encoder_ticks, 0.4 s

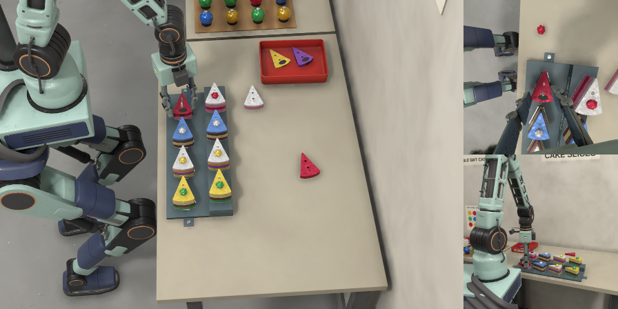R joints 22 9 10 140 -3 31 69, 326 -64 47, 0 0 -100, 98 20 0, 47. Torso joints 223. Base. Camera 248 -1153 1365, 11 56 -82, 98 -21 -2
2300,2149,2167,3638,2011,2404,2836,47,223,0,0,2048

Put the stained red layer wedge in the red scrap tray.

2300,2081,2171,3595,2037,2515,2818,43,223,0,0,2048
